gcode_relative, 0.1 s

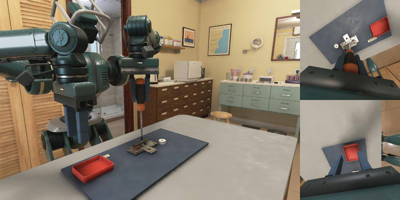R 516 -264 123, 0 0 -100, -100 -1 0, 45. L 511 -56 179, 1 0 -100, -66 -75 -1, 29. Base. Camera 905 -434 279, -67 72 -19, 73 68 0

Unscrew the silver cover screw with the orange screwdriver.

T2 G91 G1 X0.8 Y0.1 Z-1.1 A0.0 B-0.2 C12.5 S0.0
